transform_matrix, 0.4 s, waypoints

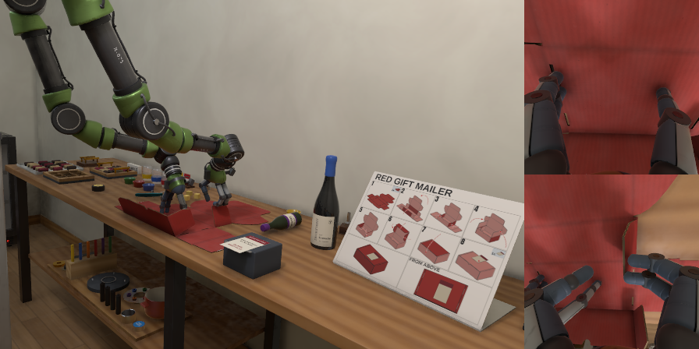R 591 -76 73, 5 10 -99, 8 -99 -9, 40, tips 0 -32 130, 12 28 130, -12 22 127. L 504 42 16, 1 0 -100, 1 -100 0, 126, tips 0 75 146, 12 -74 147, -12 -73 147. Base. Camera -257 -1222 463, 67 72 -19, 74 -67 7
right matrix: 0.996 0.078 0.049 0.591 0.073 -0.993 0.097 -0.076 0.056 -0.093 -0.994 0.073; gripper: 0.040; thumb: 0.000 -0.032 0.130; index: 0.012 0.028 0.130; middle: -0.012 0.022 0.127
left matrix: 1.000 0.012 0.013 0.504 0.012 -1.000 0.004 0.042 0.013 -0.004 -1.000 0.016; gripper: 0.126; thumb: 0.000 0.075 0.146; index: 0.012 -0.074 0.147; middle: -0.012 -0.073 0.147
base: 0.000 0.000 0.000

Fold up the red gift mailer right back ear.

right matrix: 0.996 0.076 0.047 0.588 0.071 -0.992 0.107 -0.032 0.055 -0.103 -0.993 0.019; gripper: 0.045; thumb: 0.000 -0.032 0.129; index: 0.012 0.031 0.131; middle: -0.012 0.030 0.132
left matrix: 1.000 0.006 0.003 0.498 0.006 -1.000 0.001 0.043 0.003 -0.001 -1.000 0.005; gripper: 0.116; thumb: 0.000 0.071 0.147; index: 0.012 -0.073 0.147; middle: -0.012 -0.062 0.150
base: 0.000 -0.001 0.000
